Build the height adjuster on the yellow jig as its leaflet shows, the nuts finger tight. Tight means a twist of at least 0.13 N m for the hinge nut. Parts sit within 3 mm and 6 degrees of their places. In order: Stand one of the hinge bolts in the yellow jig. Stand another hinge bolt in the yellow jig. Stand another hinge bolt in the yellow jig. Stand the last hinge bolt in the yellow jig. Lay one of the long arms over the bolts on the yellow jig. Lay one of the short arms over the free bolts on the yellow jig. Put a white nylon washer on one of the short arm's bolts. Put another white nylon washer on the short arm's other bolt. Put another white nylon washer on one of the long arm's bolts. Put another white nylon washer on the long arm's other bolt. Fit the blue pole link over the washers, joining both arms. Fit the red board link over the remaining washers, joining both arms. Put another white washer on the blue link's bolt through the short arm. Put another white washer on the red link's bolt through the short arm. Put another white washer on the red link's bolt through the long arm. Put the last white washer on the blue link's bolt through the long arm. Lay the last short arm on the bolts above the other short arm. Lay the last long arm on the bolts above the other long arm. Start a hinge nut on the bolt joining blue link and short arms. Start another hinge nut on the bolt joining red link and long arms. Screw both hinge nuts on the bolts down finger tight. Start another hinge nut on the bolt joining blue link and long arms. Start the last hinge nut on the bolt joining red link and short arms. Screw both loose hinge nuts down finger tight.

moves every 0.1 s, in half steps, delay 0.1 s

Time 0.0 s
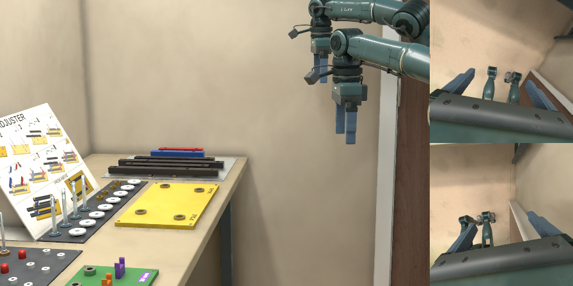C512 R580551721500600500501500600110e632505666 L574570594499600500500500600110e613529532

hold
B502500500
B508500498
B516501497
B524501495
B532501494
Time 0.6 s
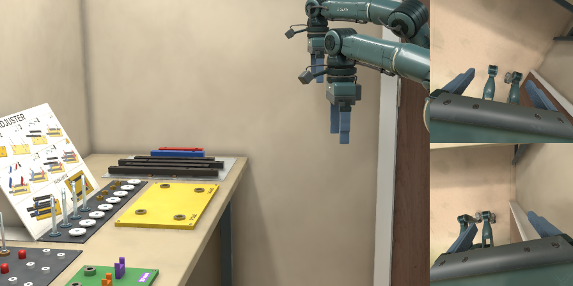C512 R576551721499600500502500600110e629505666 L570570595499600500501500600110e609529532

B539502492
B545502491
B551502490
B556502489
B561502488
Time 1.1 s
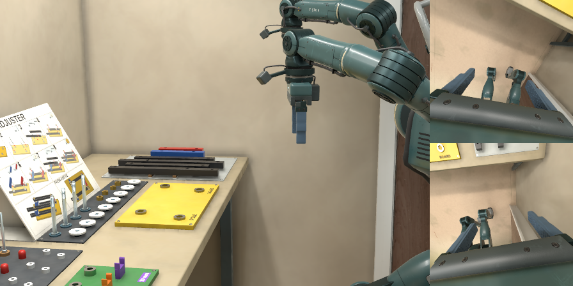C512 R556551724499600500505500600110e608505667 L545569598499600500504500600110e584529534

B563503488
B567503487
B569502486
B570502486
B568503487
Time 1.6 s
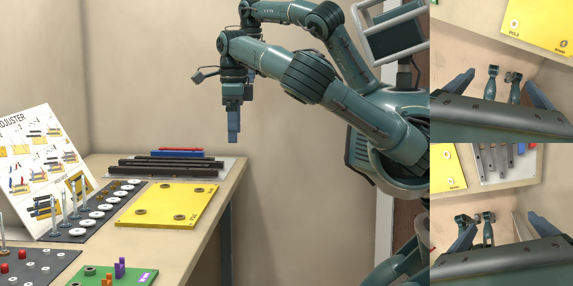C512 R524551730500600500510500599110e574505671 L507570605499600500510500600110e544529538

B567503487
B566502487
B564502487
B560502488
B556502489
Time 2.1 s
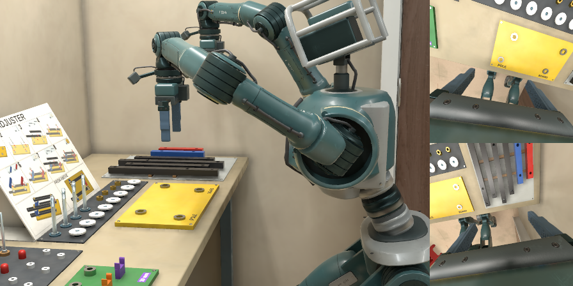C512 R493551737500600500515500599110e540505675 L469570613499600500515500599110e503529545

B550502491
B544502491
B537502492
B531502494
B524501496
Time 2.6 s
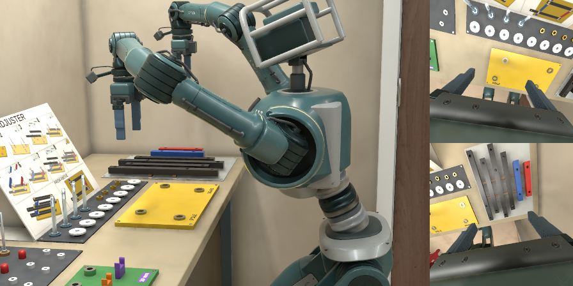C512 R472551743500600500519500598110e516505680 L444570620499600500518500598110e473529551

B516500497
B508500498
hold
hold
hold
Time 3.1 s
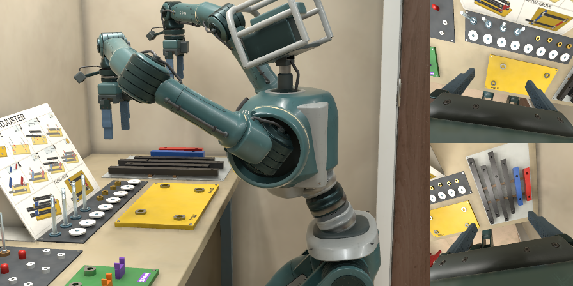C512 R467551744500600500519500598110e508505682 L439570621499600500519500598110e465529553

Re479514489
Re461528480
Re455534482
Re456536485
Re456538489
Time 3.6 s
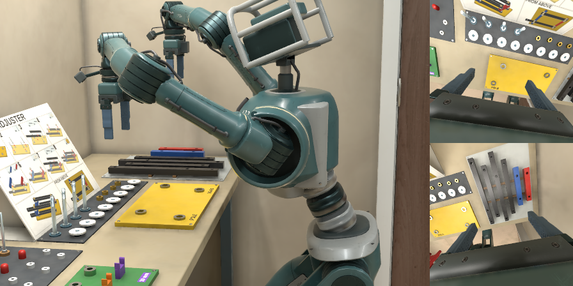C512 R467551744500600500519500598110e502510678 L439570621499600500519500598110e465529553

Re459540493
Re460540495
Re460542500
Re462544504
Re465544507
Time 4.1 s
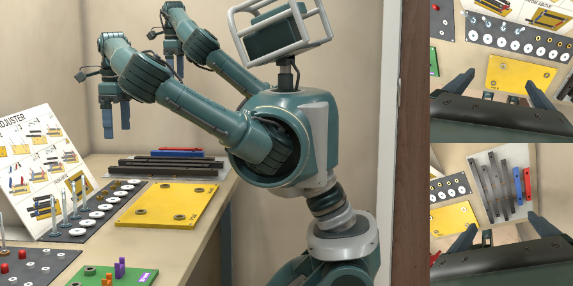C512 R467551745500600501519499598110e490521677 L439570621499600500519500598110e465529553

R500502500500500500460e465546512 L500500500500500500460
R522504522504502493460e481524520 L489508490500500500460
R557508556508504479460e504490527 L473520478500500500460
R582502573512504472460e515474532 L454532461500500500460
R592496571513504469460e510484534 L437544446500500500460
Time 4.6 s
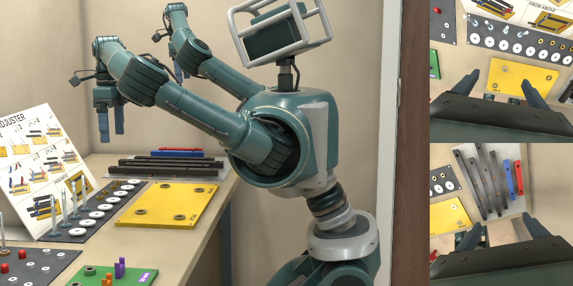C512 R476552752510599505521493598084e485528681 L434573618499600500519500598087e465531551

R597486562513504464460e502498532 L426554438500498500460
R599474552512504463460 L424554437500498500460
R601464539510504462465 L425554436499500502462
R597456526508506462500 L427552436499500502500
R592446513506506461500 L433552442
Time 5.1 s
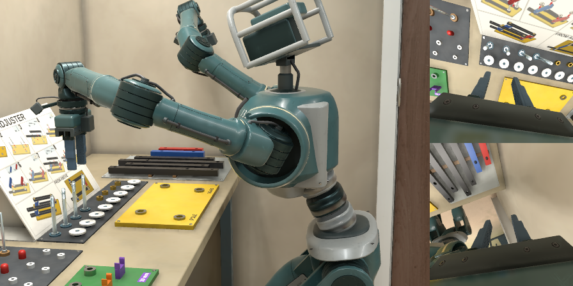C512 R503546766542590513520477595039e486526689 L414587601499600500518500598042e462540544

R589438502505506462500e502496510 L442548451
R581432487503508463500e504494502 L462536470
R576424473501510462500e500502500 L483524485
R563418460501512462500e495510497 L496512498
R554416446498514463500e494508490
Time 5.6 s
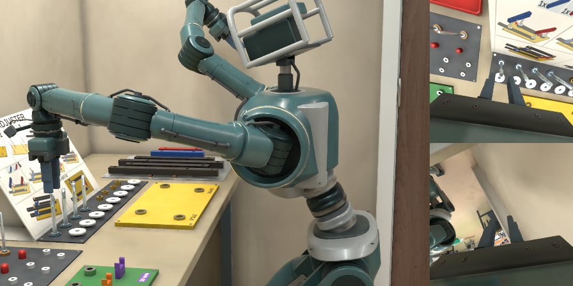C512 R525527763571569511517468593026e486526692 L403597592499600500518500598026e460547543

R542418434497514465500
R531422424497516470500
R518426415496516471500
R508430408496518473500
R497440403494520477500e485524481
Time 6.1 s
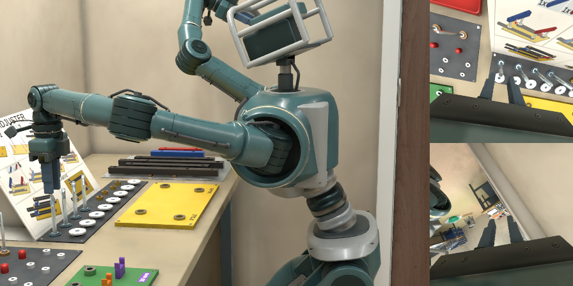C512 R534505742589545498520465592026e484528687 L403597592499600500518500598026e460547543

R490448399494520481500e483530485
R481460399495518484500e480534486
R476468396496520487500e478542496
R469476393496520489500e476550508
R465486395495520493500e479550512
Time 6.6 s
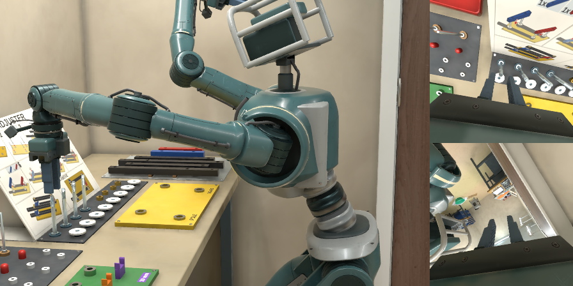C512 R530492713593530479531465588026e479537682 L403597592499600500518500598026e460547543

R461496395496520496500e481548515
R458506396496520498500e482548518
R454516399497520501500e485548521
R453524402499518502500e487544525
R450532403500518504500e491542531
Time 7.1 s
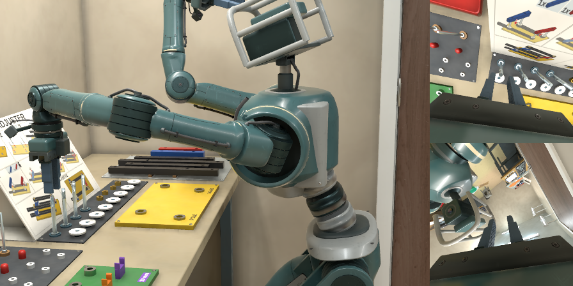C512 R518493684588527462546467582026e474550686 L403597592499600500518500598026e460547543

R449542410500518509500e494538535
R448550416501516512500e496532534
R448558420500514513500e498530535
R446566424501512516500e502528541
R446574433502510519500e504524545
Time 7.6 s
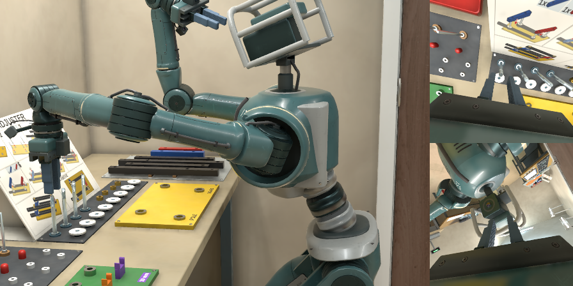C512 R503507660579536450560472575026e473560694 L403597592499600500518500598026e460547543

R448580443503510521500e505518543
R447586449506508523500e509514545
R448592461507504526500e511508546
R446596469505502530500e513502549
R447600480507498530500e513498545
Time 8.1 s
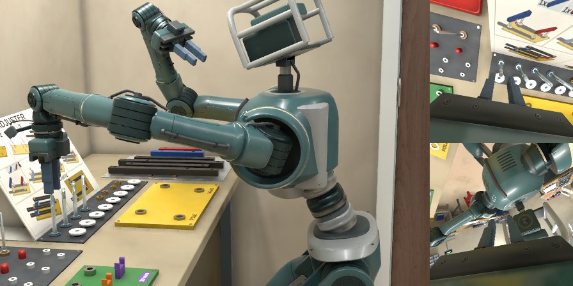C512 R489531645566554448569483570026e475565705 L403597592499600500518500598026e460548543

R450600493508496533500e517494547
R450596506510492534500e521488548
R453590519512490535500e521482544
R456584529512486535500e521482542
R457576537511484532500e521480538
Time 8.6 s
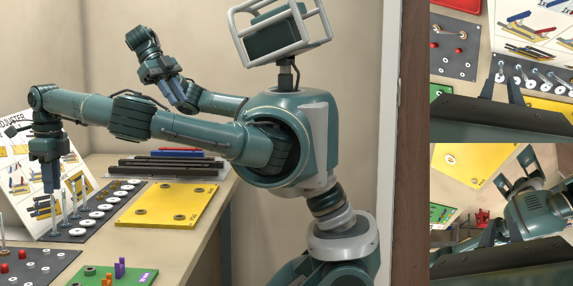C512 R475558646548577458567498574026e479563718 L403597592499600500518500598026e460547543

R461566543511482532500e524476537
R464556549512480530500e525474535
R467546553512480529500e528470534
R470538556512480529500e530466533
R470530559512478529500e533466532
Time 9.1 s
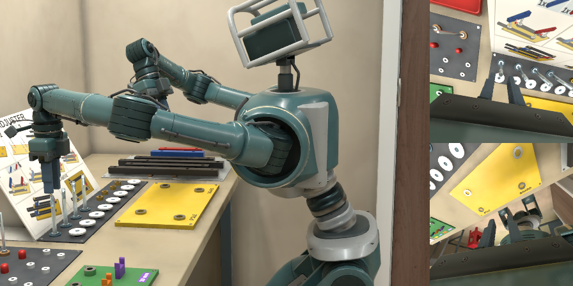C512 R465574660530592475552506585026e486556728 L403597592499600500518500598026e460547543

R472522564513476527500e534466530
R475514563514476525500e538464530
R477508564514476525500e540462527
R478502563515474523500e541464525
R479496563515474523500e541468525
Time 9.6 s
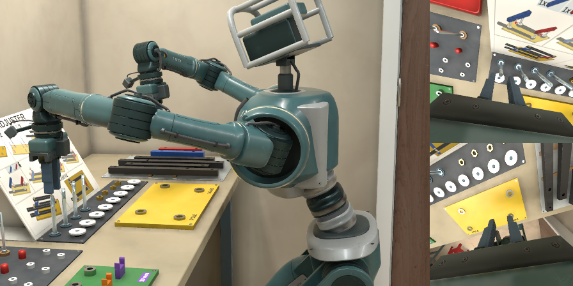C512 R458579678510599493529504595026e496547736 L403597592499600500518500598026e460548543

R478498538512482517500e521482511
R473506500
R461514462
R446520439
R437524428
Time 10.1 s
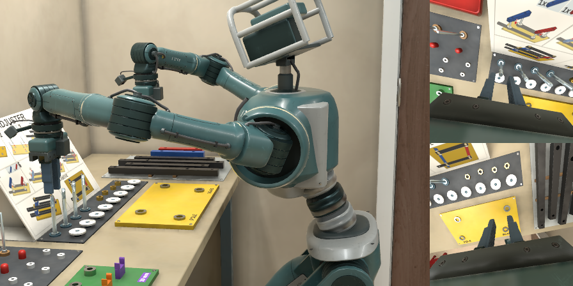C512 R449581679501600500519500598026e498543736 L403597592499600500518500598026e460548543

R434524427
R436524427
R434524427
R434524427499500502500
R434524427
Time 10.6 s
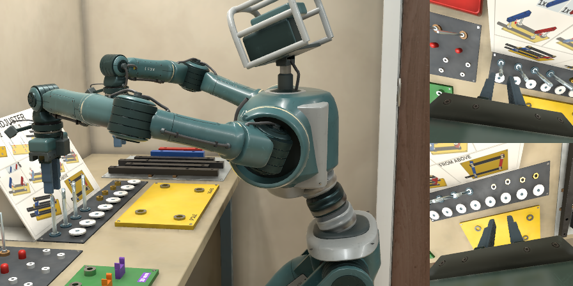C512 R431587659501600500519500598026e483545715 L403597592499600500518500598026e460548543

R436526427
R434526427
R441524435
R455524451
R472522470
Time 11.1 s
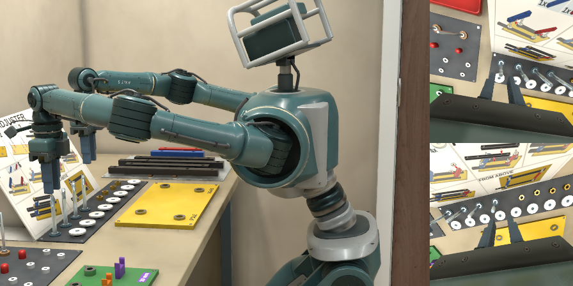C512 R414594641501600500518500598026e474550686 L403597592499600500518500598026e460548543

R488516487
hold
R500502500
hold
hold
R499500502
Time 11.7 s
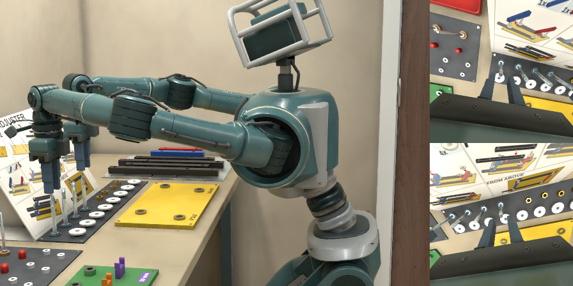C512 R411597638500600500518500598026e474553678 L403597592499600500518500598026e460548543

hold
hold
R499500502
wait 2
R500502500
R498506499 L498506499
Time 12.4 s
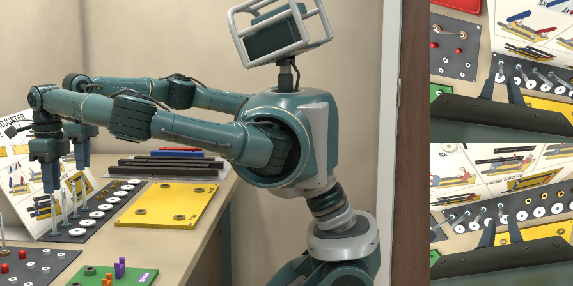C512 R411597639500600500519500598026e474553678 L403597592499600500518500598026e460548543

R498512499 L498516499
R498518499500498500500 L498526499500498500500
R496524498 L498532499
R498530499 L498530499
R500530500 L501522498501500498474
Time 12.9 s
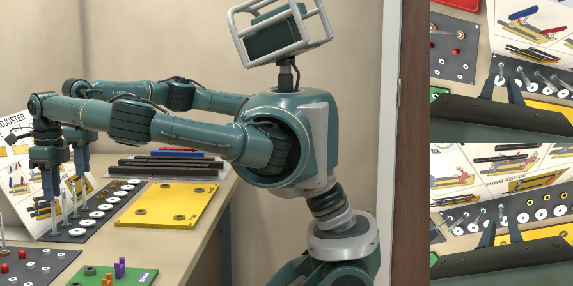C512 R411601639500600500518500598026e473555678 L403602592499600500517500599026e459550542

R500524500 L500512500
R500518500
R500510500 L500500500
hold
hold
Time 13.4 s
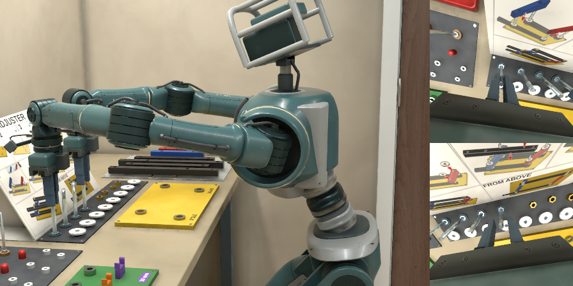C512 R411607639500600500518500598026e473558680 L403605592500600500517500599009e459551542

R501500498499500502474
hold
hold
hold
hold
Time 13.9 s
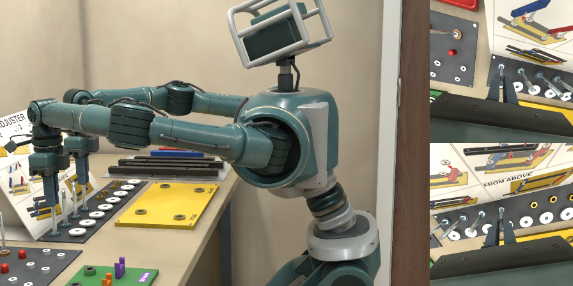C512 R411607638499600500518500598010e473558681 L403605592500600500517500599008e459551542

hold
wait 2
R499492502 L500490500e504488500
R501482503 L504480502
R513476511 L523474507
R528474525500498500500 L547476513
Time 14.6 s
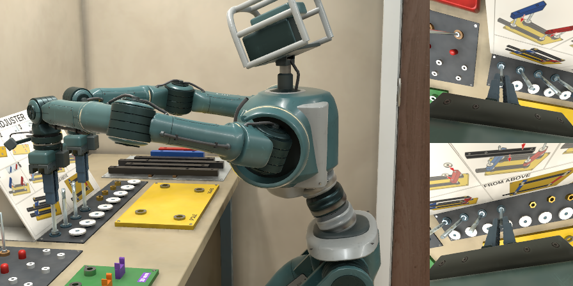C512 R411605639499600500518500598009e473557681 L403603592500600501517500599008e459549542

R547480544500494500500e508472587 L575482520
R566490560500494500500 L597490526
R575496569501494498500 L606494529
R576494572501492498500 L606494529
R576494572501492498500 L608494530e518484482
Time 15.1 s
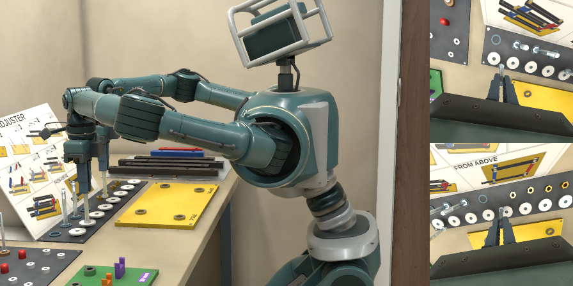C512 R425601651499600500514500599009e477551706 L424599598499600500517500599008e465546534

R577494570501494498500 L608494530e516480490
R575496569499494497500 L606494529e511482496
R575496569499492497500 L606494529e507480504
R575494569500492500500 L608494530e504476511
R573496568500494500500 L605496528e502474519
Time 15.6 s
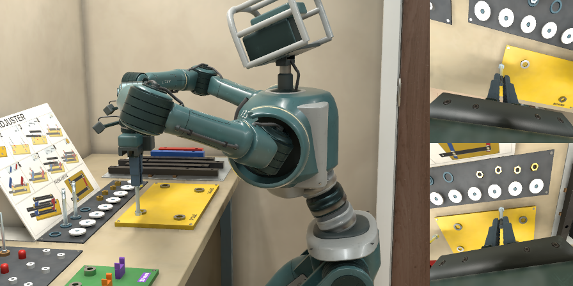C512 R446599670499600500506501600009e491550731 L454598605499600500517500599008e468541532

R561500557501494498500 L590500525e500476522
R544506542 L571504520e497482523
R523508521501498498500 L541508512e495490515
R508510506 L515510505e495498506
L501508503501500498500
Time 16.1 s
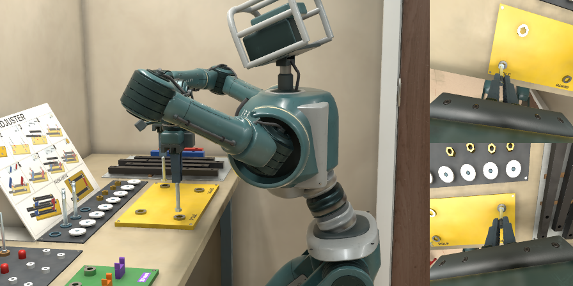C512 R460600683499600500502500600009e504552745 L476599611499600500517500599008e468535537

hold
hold
R500500500
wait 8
R500502500 L499502502
R500506500 L499506502
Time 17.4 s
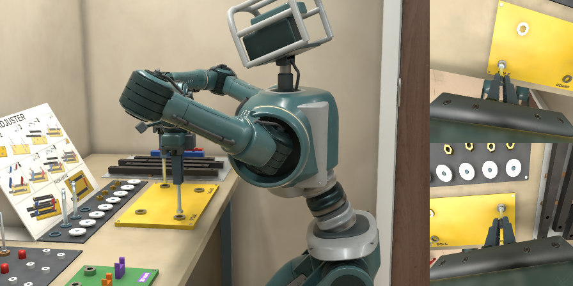C512 R461601684499600500502500600009e504552745 L476600611500600501517499599008e468536537

R500508500 L499510502
R500510500 L499512502500502500500
R500512500 L499512502
R499512502 L499512502
R500510500 L500510500
